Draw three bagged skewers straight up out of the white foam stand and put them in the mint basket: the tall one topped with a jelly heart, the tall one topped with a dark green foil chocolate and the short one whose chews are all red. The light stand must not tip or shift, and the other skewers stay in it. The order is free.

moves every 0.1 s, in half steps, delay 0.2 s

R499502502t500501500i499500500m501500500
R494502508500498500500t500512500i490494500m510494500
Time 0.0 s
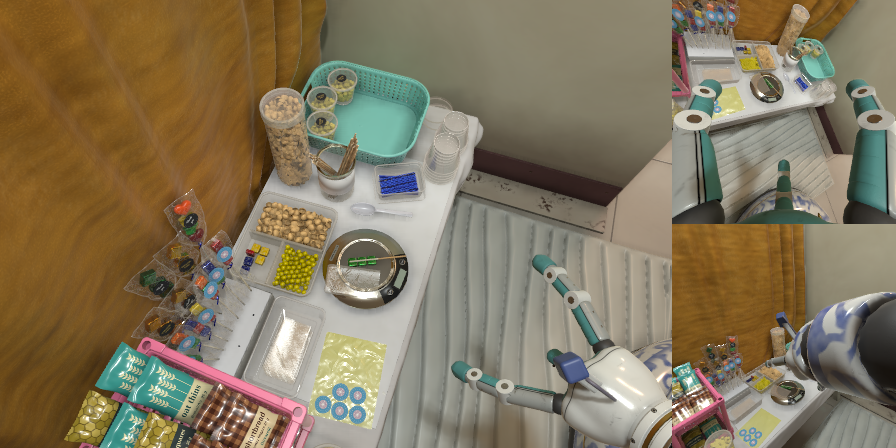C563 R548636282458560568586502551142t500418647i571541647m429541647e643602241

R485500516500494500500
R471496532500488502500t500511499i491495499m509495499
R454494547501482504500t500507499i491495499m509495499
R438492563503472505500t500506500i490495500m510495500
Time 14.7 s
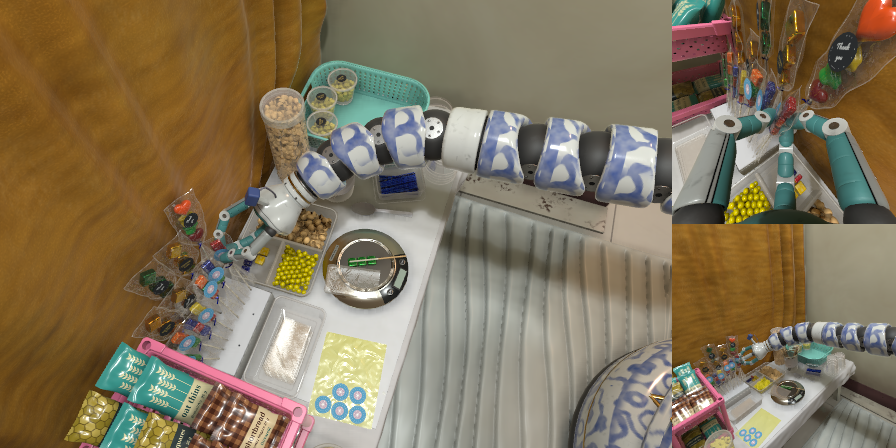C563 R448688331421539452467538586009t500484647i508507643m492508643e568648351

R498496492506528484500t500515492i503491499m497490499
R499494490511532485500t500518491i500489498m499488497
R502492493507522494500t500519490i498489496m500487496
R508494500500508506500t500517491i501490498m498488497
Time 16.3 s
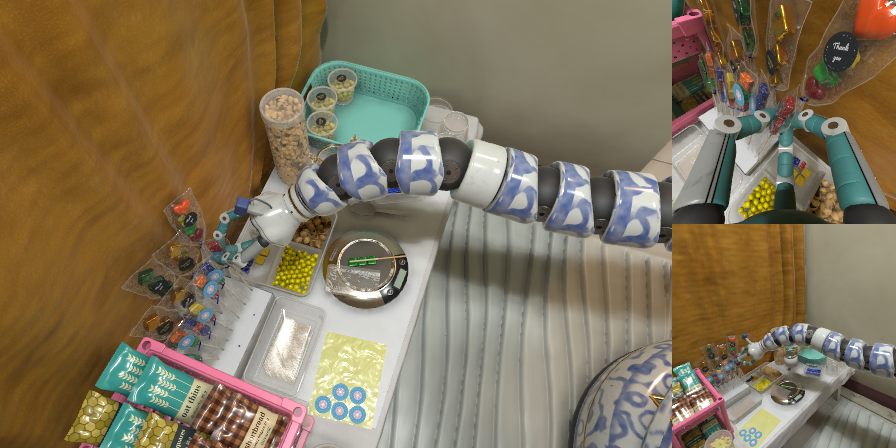C563 R448687330417549472490536593009t500483647i508506643m492507643e572658340

R501500514483474513500t500520489i500489497m499487497e485468564
R497496513490490502500m498487497e485464539
R493492506498508492500e493480498
R492494494508522483500e497504455
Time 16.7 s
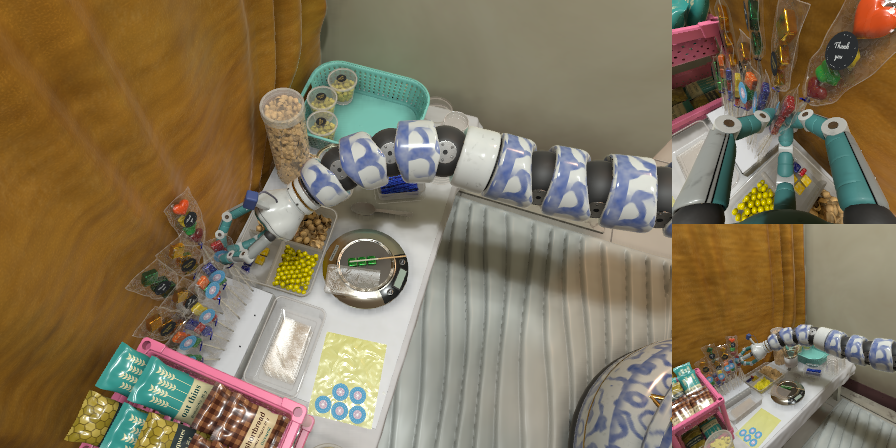C563 R448687331419540457474542587009t500483647i508506643m493507643e570655349

R493492489516530483500e499524424
R498492490519530487500t500517491i502491499m497489498
R502492493510512499500t500519489i501490497m498488497
R507492502499492511500t500520489i500489497m499487497
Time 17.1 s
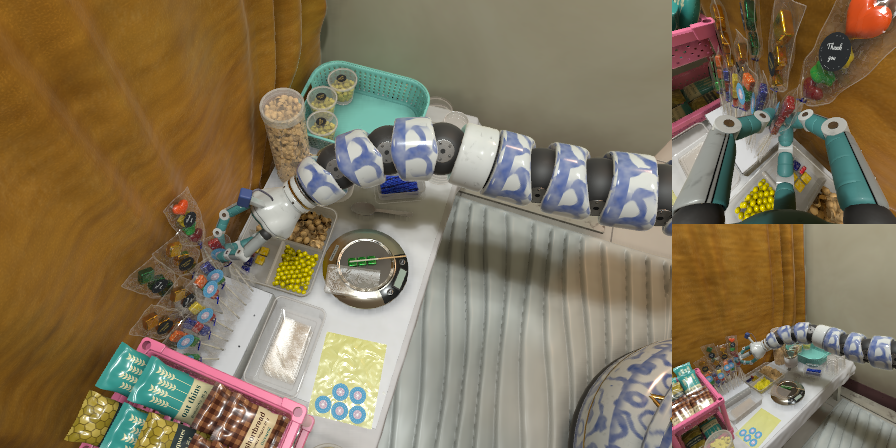C563 R447687331419548468487539591009t500483647i508506643m493507643e570656340

R506498509493486512500
R502500508491490506500
R500500506
hold
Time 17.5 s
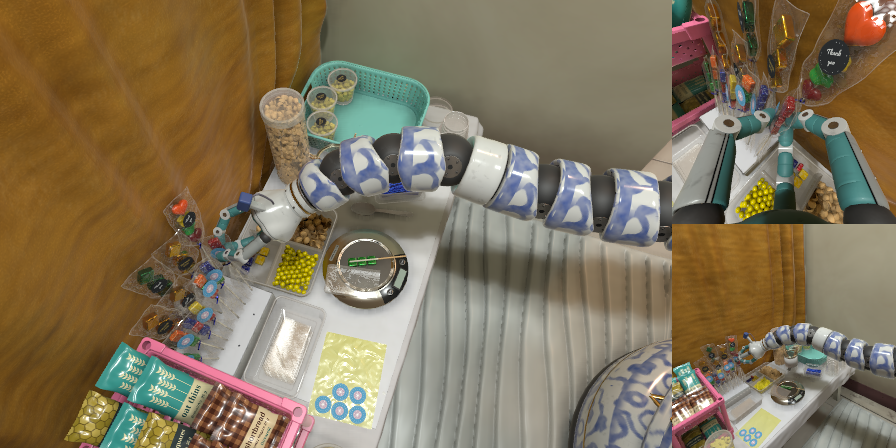C563 R448686331417546467485538591009t500483647i508506643m493507643e572657343

R499496504
hold
hold
hold
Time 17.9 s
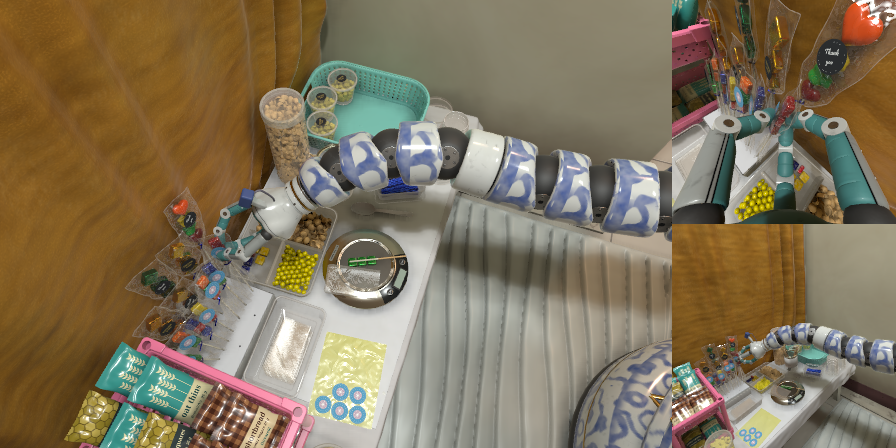C563 R448686331418545466484539590009t500483647i508506643m493507643e571656344

Rt500517491i502491499m497489498
R498500500500500498500t500514493i503493500m496492499
R497500503
R496498499503504495500
R496498493510514491500t500516492
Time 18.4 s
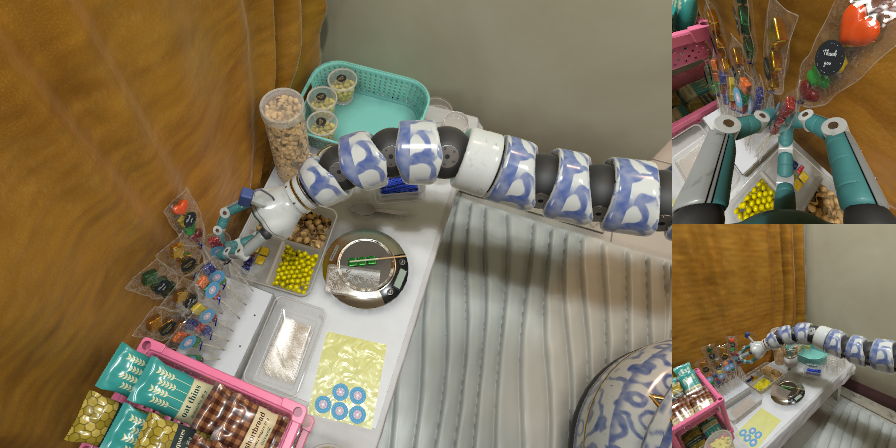C563 R447686332418545466484539590009t500483647i508506643m492507643e571655344

R499496488512518491500
R504494493505504503500m496491499
R508496500495486512500i503492499
R509502510487474516500t500515492i503493499
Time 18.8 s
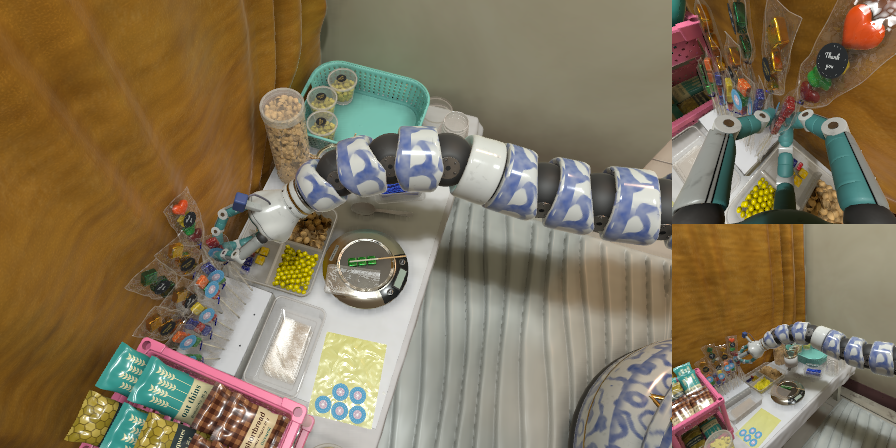C563 R447685330417549473491536593009t500483647i508506644m492507643e571656339

R505504511483472515500t500517492i502492499m497490499e493476572
R500500515484478510500t500518490i500491498m498489498e486466557
R495498512493498498500t500520489i499489497m500487497
R490494502503514487500t500518491i501491498m497489498e494488477
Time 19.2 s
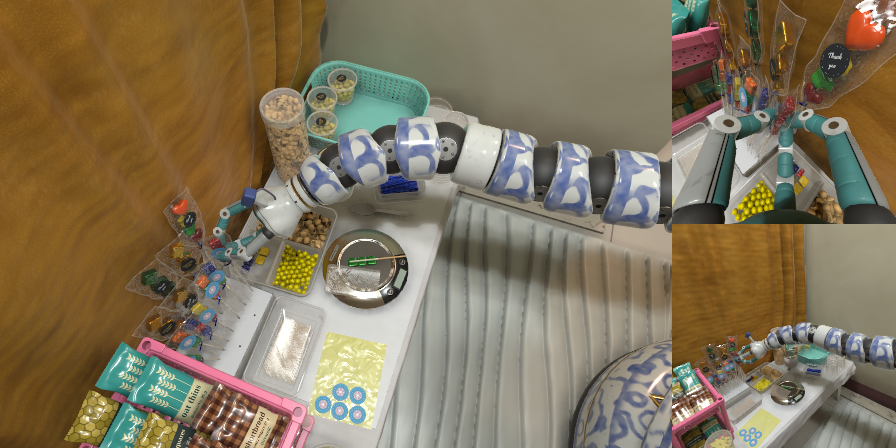C563 R448686332419541458475541588009t500483647i508506643m492507643e570654349

R492490492512528483500t500514493i503493500m496492500
R493490487519534485500t500515492i503492499m496491499
R499490490515524494500
R508494498504502507500t500518491i501491498m498489498
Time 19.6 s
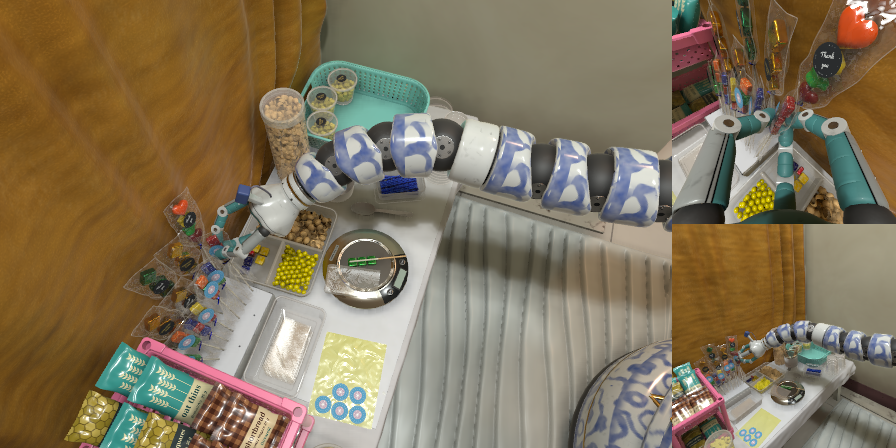C563 R447685331418548468487538591009t500483647i508506643m492507644e570654342

R510496508493482514500t500520489i500490497m499488497
R507502513485472516500t500517491i502491498m497489498e503488569
R503502514483470513500t500519490i500490497m499488497e489468571
R497496513487484507500t500520489i500489497m499487497e486464549
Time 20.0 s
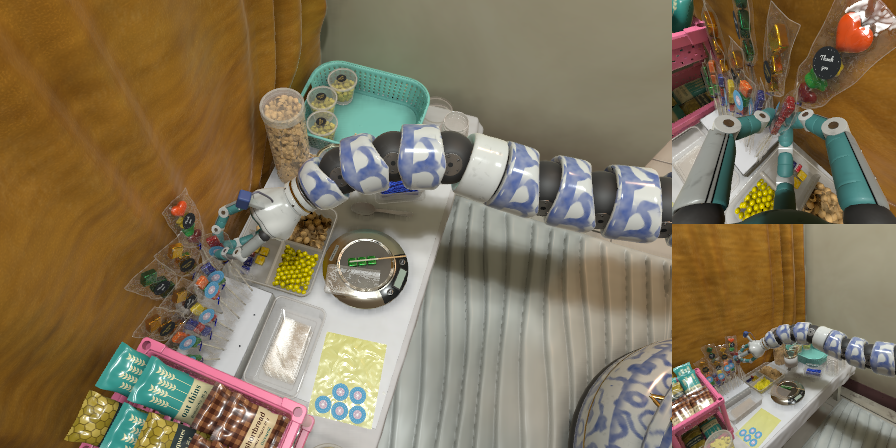C563 R448685331418545465482538591009t500483647i508506643m492507643e571656344

R494494508497504495500e490472511
R491494498507520486500t500519490i501490498m498488498e496494466
R491490490514528482500e496518429
R495490487519532485500t500520489i500489497m499487497e499526414
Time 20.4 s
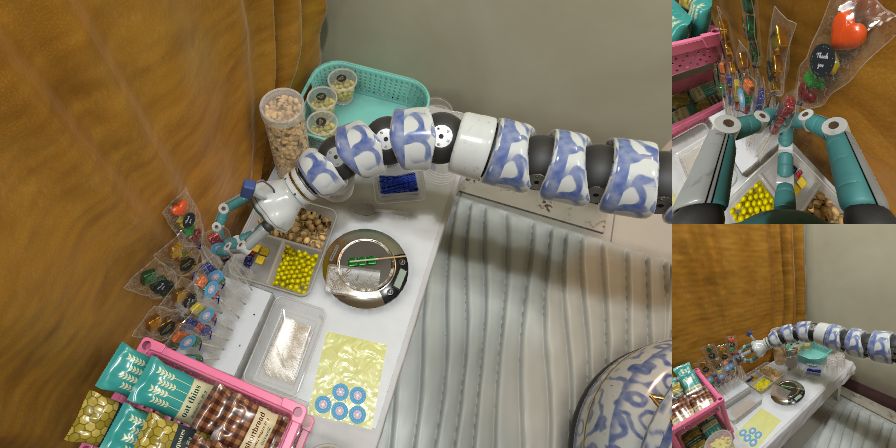C563 R447685332419543461480541589009t500483647i508506643m492507643e570652348

R502490493512518497500
R508494500501496510500
R509498510492480517500e511502553
R507502513485472516500e502484572
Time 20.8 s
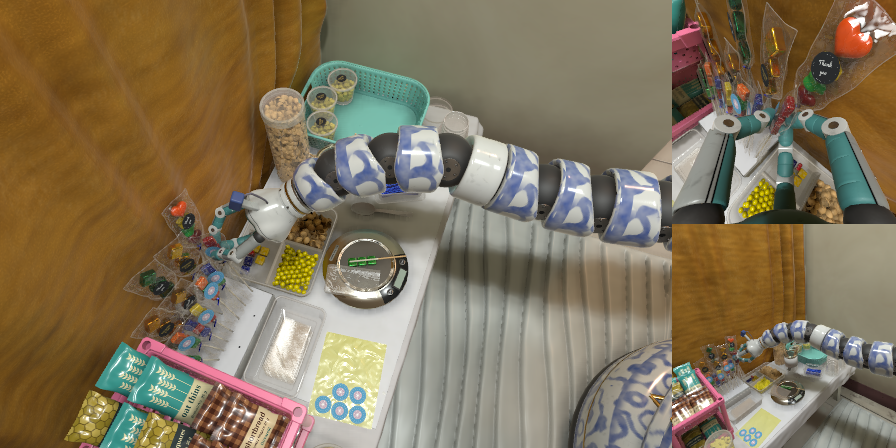C563 R447683331417549472490536593009t500483647i508506643m492507643e571655339

R503502514483472513500e488468569
R497496513488488503500
R491496506498508490500
R489492497508524483500e496500451
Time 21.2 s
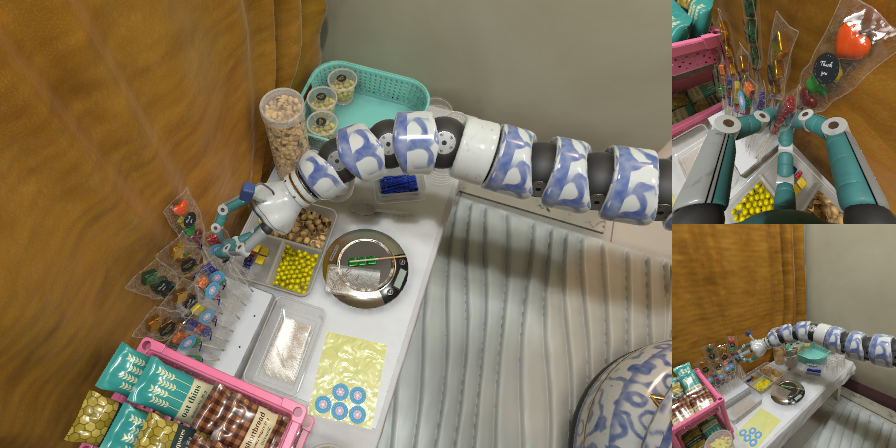C563 R447684332419540458475542587009t500483647i508506643m493507643e570652349

R491490488518532483500e497522416
R497490488518530489500
R507492494509510502500
R509494504499492511500
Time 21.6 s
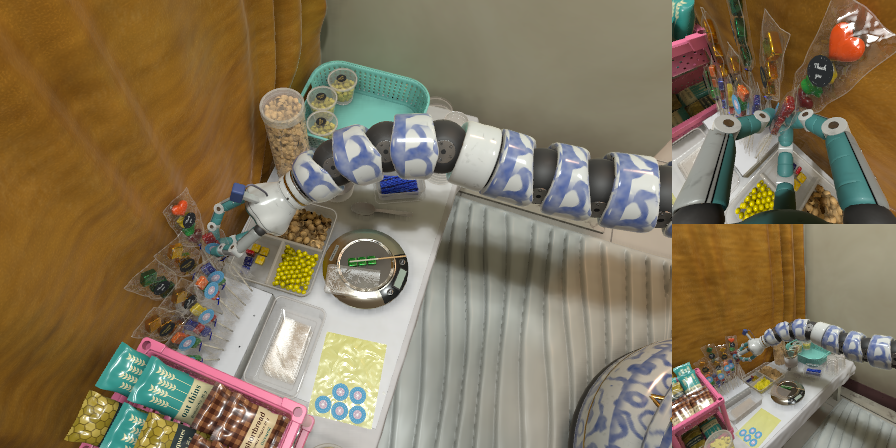C563 R446683331418550472490537592009t500483647i508506643m493507643e569654340

R504496509492486510500
R500498506
hold
R499498504498498499500
